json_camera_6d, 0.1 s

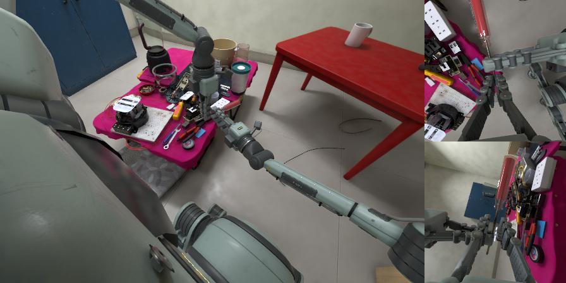R 13 -104 632, -56 -65 52, 0 62 78, 24. L -24 -99 610, 0 62 78, 56 65 -52, 4. Camera 605, 0 -62 -78
{"right": {"position": [0.013, -0.104, 0.632], "rotation": [0.830, -0.435, 0.348, -0.001, 0.624, 0.782], "gripper": 0.024}, "left": {"position": [-0.024, -0.099, 0.610], "rotation": [0.831, -0.436, 0.345, 0.556, 0.648, -0.520], "gripper": 0.004}}

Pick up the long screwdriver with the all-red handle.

{"right": {"position": [0.013, -0.104, 0.632], "rotation": [0.831, -0.434, 0.348, -0.001, 0.624, 0.781], "gripper": 0.000}, "left": {"position": [-0.024, -0.099, 0.610], "rotation": [0.831, -0.438, 0.343, 0.556, 0.648, -0.520], "gripper": 0.000}}
